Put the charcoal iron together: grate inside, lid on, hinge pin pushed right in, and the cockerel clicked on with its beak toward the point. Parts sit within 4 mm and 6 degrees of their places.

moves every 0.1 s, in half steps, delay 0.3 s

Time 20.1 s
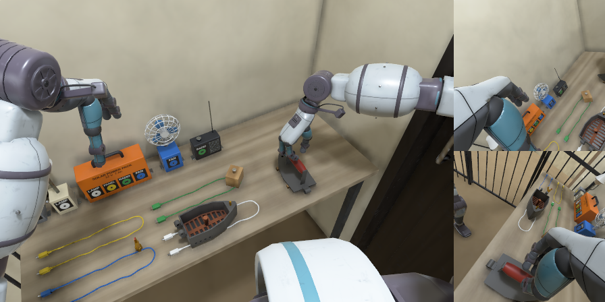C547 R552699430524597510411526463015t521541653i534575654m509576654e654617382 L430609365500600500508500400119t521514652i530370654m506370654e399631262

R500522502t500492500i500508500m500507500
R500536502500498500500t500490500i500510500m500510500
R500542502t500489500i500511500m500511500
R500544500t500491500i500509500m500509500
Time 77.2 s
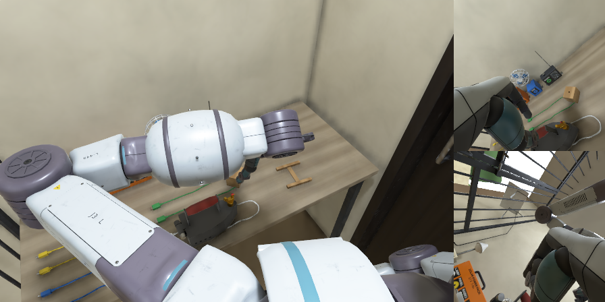C547 R465706343454497589457413475000t530554600i526560654m508554593e612701324 L497660378477597491555505416014t521466653i523418654m509446593e414605328

hold
hold
hold
hold
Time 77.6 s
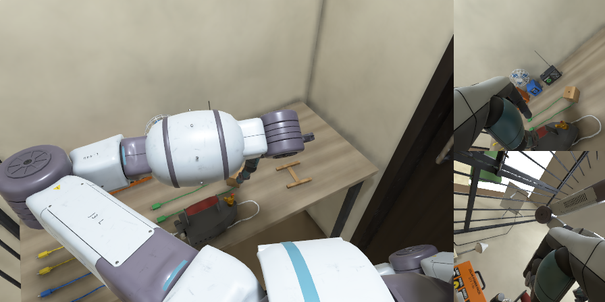C547 R465706343454497589457413475000t530554600i526560654m508554593e612701324 L497660378477597491555505416014t521466653i523418654m509446593e414605328

hold
hold
hold
hold
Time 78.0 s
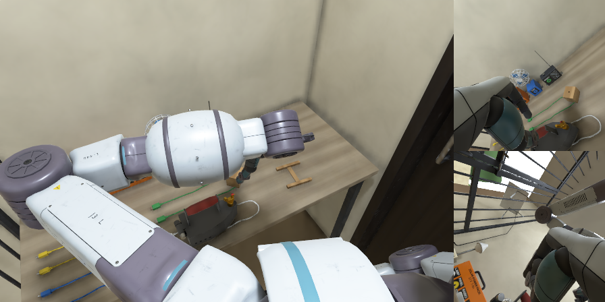C547 R465706343454497589457413475000t530554600i526560654m508554593e612701324 L497660378477597491555505416014t521466653i523418654m509446593e414605328

done
